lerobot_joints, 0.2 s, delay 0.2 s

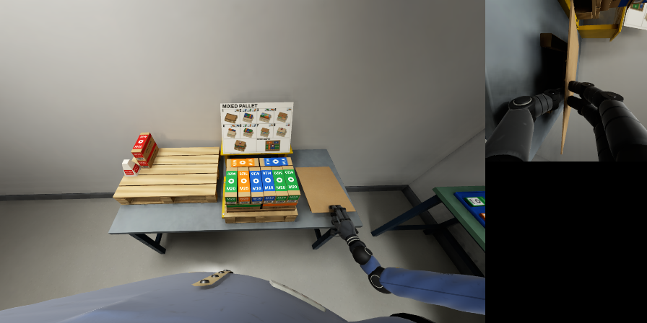R joints 41 61 -119 97 60 -16 65, 641 -412 68, 92 23 -31, 30 7 95, 0, tips 0 -9 174, 15 12 177, -15 12 177. Torso joints 902. Base. Camera 130 6 994, 63 13 -76, 20 -98 -1
{"j1.pos": 41.3, "j2.pos": 60.6, "j3.pos": -118.7, "j4.pos": 96.7, "j5.pos": 60.2, "j6.pos": -15.9, "j7.pos": 64.8, "grip.pos": 0, "thumb_x.pos": 0.0, "thumb_y.pos": -8.8, "thumb_z.pos": 174.1, "index_x.pos": 15.2, "index_y.pos": 11.7, "index_z.pos": 177.2, "middle_x.pos": -15.2, "middle_y.pos": 11.7, "middle_z.pos": 177.2, "t1.pos": 902.2, "forward.pos": 0.0, "left.pos": 0.0, "turn_left.pos": 0.0}

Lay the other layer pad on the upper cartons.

{"j1.pos": 31.1, "j2.pos": 56.6, "j3.pos": -110.4, "j4.pos": 89.6, "j5.pos": 76.8, "j6.pos": -5.0, "j7.pos": 61.9, "grip.pos": 0, "thumb_x.pos": 0.0, "thumb_y.pos": 7.7, "thumb_z.pos": 165.4, "index_x.pos": 15.2, "index_y.pos": -4.5, "index_z.pos": 169.9, "middle_x.pos": -15.2, "middle_y.pos": -4.4, "middle_z.pos": 169.8, "t1.pos": 902.4, "forward.pos": 0.0, "left.pos": 0.0, "turn_left.pos": 0.0}
